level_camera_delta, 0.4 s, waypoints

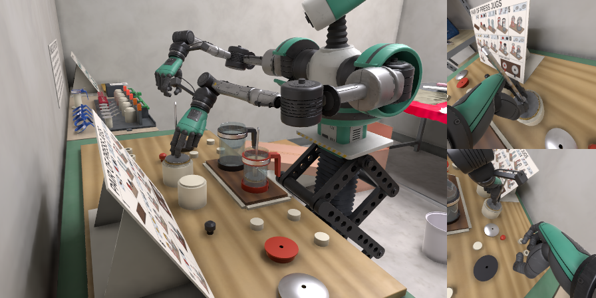R -178 242 1133, 0 100 0, -45 0 -89, 11, tips 18 28 107, 17 66 108, 7 43 74, -10 40 66, -21 39 59. L -131 351 890, -31 95 6, 18 0 98, 9, tips 16 -34 124, 23 -58 125, 7 -58 125, -10 -43 56, -22 -42 51. Base. Camera 466, 0 36 93, 100 -1 0

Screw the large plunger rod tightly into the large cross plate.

R500500499500500500501t500499499i500500500m500500500r500500500l500500500 L500502496500598499491t501483494i498511496m499506498r500501500l500500500 B500500500
